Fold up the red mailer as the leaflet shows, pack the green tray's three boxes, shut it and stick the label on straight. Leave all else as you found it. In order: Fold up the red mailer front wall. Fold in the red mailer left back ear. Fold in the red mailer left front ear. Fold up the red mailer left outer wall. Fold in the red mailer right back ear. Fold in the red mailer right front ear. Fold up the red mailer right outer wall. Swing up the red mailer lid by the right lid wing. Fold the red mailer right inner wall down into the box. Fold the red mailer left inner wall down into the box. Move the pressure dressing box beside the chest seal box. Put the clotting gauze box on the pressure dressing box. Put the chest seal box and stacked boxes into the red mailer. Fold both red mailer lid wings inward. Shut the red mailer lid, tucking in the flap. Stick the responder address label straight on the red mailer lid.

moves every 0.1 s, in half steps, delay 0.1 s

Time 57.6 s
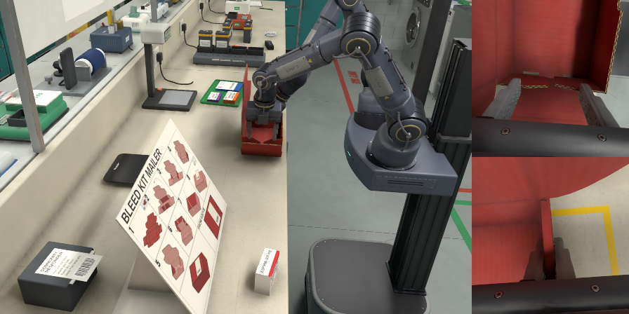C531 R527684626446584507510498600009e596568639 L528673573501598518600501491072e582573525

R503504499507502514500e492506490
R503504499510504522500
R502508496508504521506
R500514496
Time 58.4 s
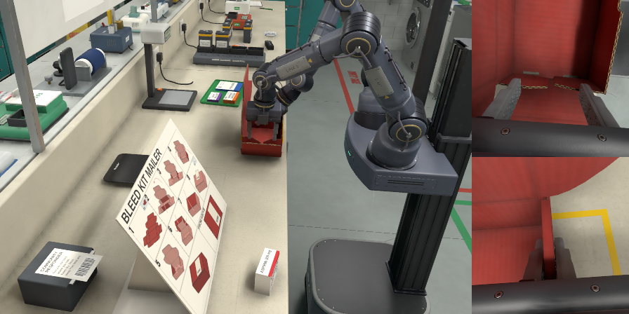C531 R527684626436576509511497599017e593570640 L528673573501598518600501490072e582573526

R502522496
hold
hold
hold
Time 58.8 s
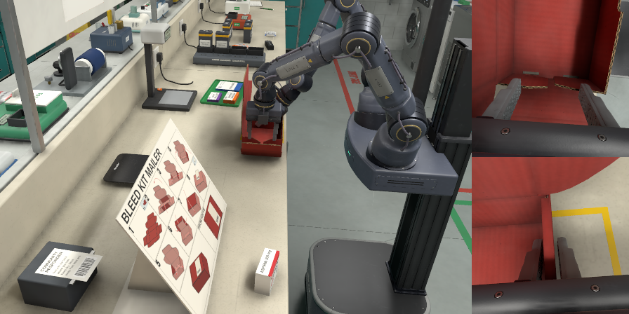C531 R527685626438578509510497599017e593570639 L528673573501598518600501490072e582573525

R500520496
R500522496
R500524496
R500528496
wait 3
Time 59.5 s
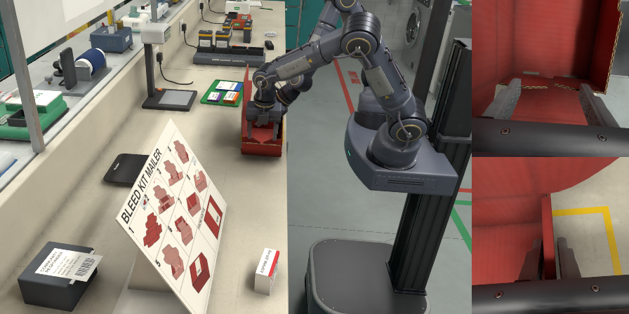C531 R527685626438578509510497599017e593570639 L528673573501598518600501490072e582573526

hold
R499522497 L505510498
R499516497 L507498494
R499510497 L514466480501498498500
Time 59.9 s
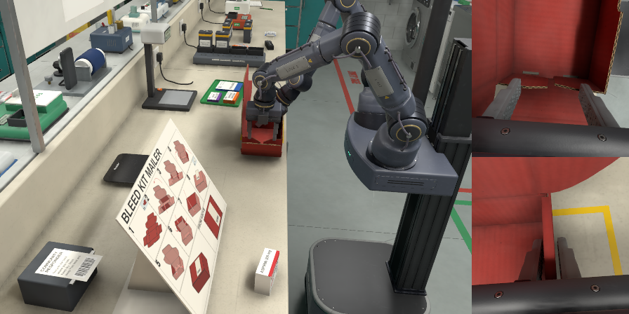C531 R527685626439578508510497599017e594570639 L528673573501598518600501490072e582574525

R499506497 L518436460505492498500
R499506497 L514430449520472496500
L507444446534450493479
L502450442542438490500
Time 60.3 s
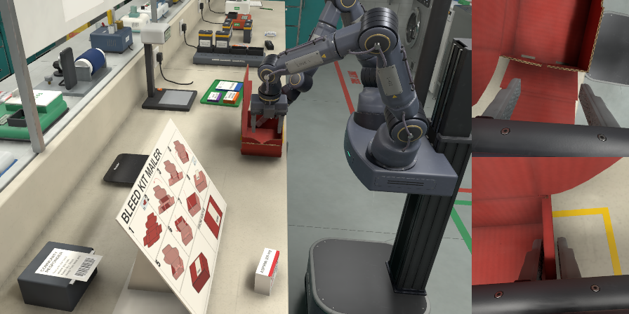C531 R527685625437577510510496599017e594570639 L531661564500596527600498504073e592569520

L499454440544436489500
L496460441544438491500
L493468442542438490500
L489486451542438486500
